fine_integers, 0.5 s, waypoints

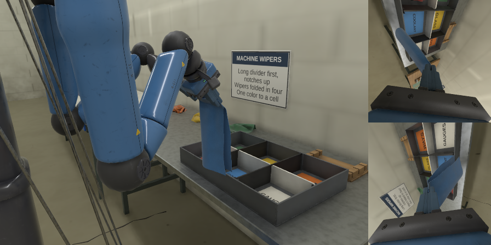R 452 -32 339, 66 18 -73, -74 1 -67, 3. L 453 79 338, 57 -50 -65, 75 0 66, 2. Base. Camera -35 -659 512, 49 82 -29, 85 -52 -5
45209,-3220,33938,-17878,16800,-5085,275,45280,7896,33778,17685,14387,1781,231,0,0,0

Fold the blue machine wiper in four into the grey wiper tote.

45461,-2756,31827,-17924,17180,-4918,122,45749,8300,31615,17924,14459,1440,0,-6,-10,-1
